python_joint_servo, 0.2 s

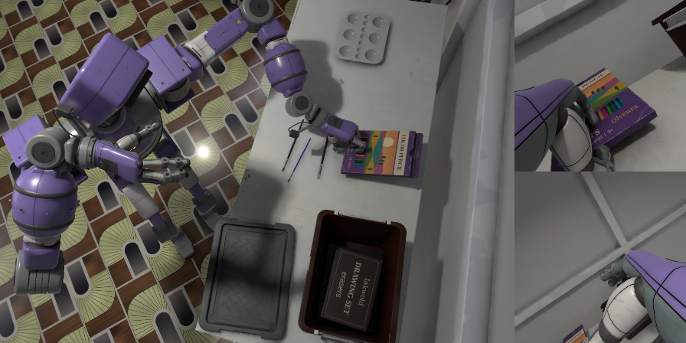R joints 124 24 -35 124 -109 87 -60, 358 68 497, 5 92 -40, 100 -1 9, 96, tips 15 -12 123, 21 106 124, 4 106 125, -13 107 122. L joints 97 101 -103 116 -5 -39 112, 455 519 29, 46 13 -88, -74 -48 -47, 20, tips 16 -21 106, 17 -68 108, 6 -44 70, -10 -41 62. Torso joints 445. Camera 834 21 1265, -38 17 -91, 60 79 -10
right.servo_j([2.164, 0.422, -0.613, 2.163, -1.897, 1.522, -1.045])
right.gripper.move(0.096)
right.move_thumb(0.015, -0.012, 0.123)
right.move_index(0.021, 0.106, 0.124)
right.move_middle(0.004, 0.106, 0.125)
right.move_ring(-0.013, 0.107, 0.122)
left.servo_j([1.701, 1.758, -1.790, 2.024, -0.081, -0.675, 1.946])
left.gripper.move(0.020)
left.move_thumb(0.016, -0.021, 0.106)
left.move_index(0.017, -0.068, 0.108)
left.move_middle(0.006, -0.044, 0.070)
left.move_ring(-0.010, -0.041, 0.062)
torso.move(0.445)

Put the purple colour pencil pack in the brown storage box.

left.servo_j([1.701, 1.768, -1.769, 2.035, -0.066, -0.664, 1.916])
left.gripper.move(0.016)
left.move_thumb(0.016, -0.023, 0.105)
left.move_index(0.018, -0.063, 0.106)
